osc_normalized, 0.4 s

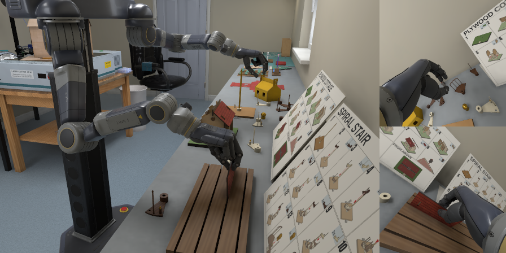R 627 -208 75, 37 7 -93, 91 17 38, 0, tips 15 40 123, 24 52 126, 7 52 125, -10 41 58, -20 38 54. L 561 400 220, 45 11 -88, -85 -23 -47, 18, tips 15 -30 124, 24 -63 125, 7 -64 125, -10 -40 66, -21 -39 59. Base. Camera 817 -878 438, -40 85 -35, 91 42 0

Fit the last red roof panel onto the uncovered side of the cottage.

[0.004, -0.004, 0.118, 0.000, 0.000, 0.000, 1.00, 0.000, 0.000, 0.000, 0.000, 0.000, 0.000, 0.000, 0.000, 0.000, 0.000, 0.000, 0.000, 0.000, 0.000, 0.000, 0.000, 0.000, 0.000, 0.000, 0.000, 0.000, 0.63, 0.000, 0.000, 0.000, 0.000, 0.000, 0.000, 0.000, 0.000, 0.000, 0.000, 0.000, 0.000, 0.000, 0.000, 0.000, 0.000, 0.000, 0.000]
